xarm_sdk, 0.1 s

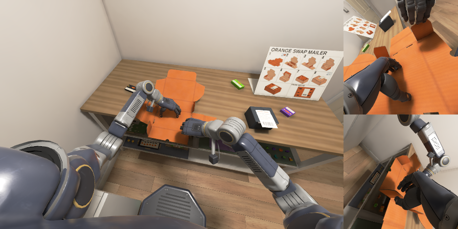R 405 -17 81, 37 0 -93, 8 100 3, 21, tips 16 30 124, 21 65 125, 4 66 125, -13 67 122, -28 69 109. L 537 117 16, 1 -1 -100, -21 98 -1, 83, tips 15 2 124, 21 -94 126, 5 -97 125, -12 -97 121, -27 -96 107. Base. Head 12 53. Camera 103 14 615, 59 12 -80, 20 -98 0
right.set_servo_cartesian([404.8, -17.0, 80.6, 178.0, 21.8, 174.7])
right.set_gripper_position(187)
right.move_thumb(15.5, 29.5, 123.8)
right.move_index(21.2, 65.3, 124.9)
right.move_middle(4.4, 66.0, 124.7)
right.move_ring(-12.7, 66.7, 121.8)
right.move_little(-27.9, 68.9, 109.1)
left.set_servo_cartesian([537.0, 117.2, 16.2, -179.5, 0.4, -167.8])
left.set_gripper_position(733)
left.move_thumb(14.9, 2.4, 124.2)
left.move_index(21.3, -94.2, 125.7)
left.move_middle(4.7, -96.6, 124.5)
left.move_ring(-12.2, -96.7, 121.2)
left.move_little(-27.3, -96.0, 106.6)
base.move(0.0, 0.0, 0.0)
head.move(11.6, 52.8)

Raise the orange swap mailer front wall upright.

right.set_servo_cartesian([405.1, -18.3, 56.7, 178.4, 21.8, 175.5])
right.set_gripper_position(204)
right.move_thumb(14.6, 26.9, 124.7)
right.move_index(21.2, 66.2, 125.8)
right.move_middle(4.4, 65.9, 125.7)
right.move_ring(-12.7, 66.6, 121.8)
right.move_little(-27.8, 69.2, 109.2)
left.set_servo_cartesian([535.5, 118.4, 4.9, -180.4, -0.1, -167.5])
left.set_gripper_position(722)
left.move_thumb(14.9, 0.8, 124.6)
left.move_index(20.8, -94.4, 125.6)
left.move_middle(4.0, -95.9, 125.5)
left.move_ring(-12.1, -96.9, 121.2)
left.move_little(-27.4, -97.0, 106.4)
